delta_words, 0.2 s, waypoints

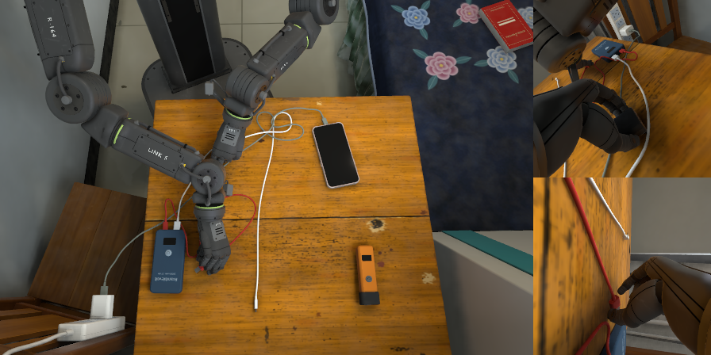R -135 883 113, -47 71 -52, 62 -16 -77, 14, tips 11 20 105, 12 58 105, 5 36 62, -9 34 56, -18 33 49. L -114 879 371, -20 98 5, 27 0 96, 31, tips 13 -14 105, 19 -58 105, 5 -57 105, -9 -36 47, -18 -35 43. Base. Camera 1551, 0 94 34, 100 0 0

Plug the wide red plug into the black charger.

R up 5 tipaway 1 open 5t509495501i500500500m500500500r500500499l500500499 L right 0 close 15t502477495i500510498m499511496r500500500l501501501 B500500500
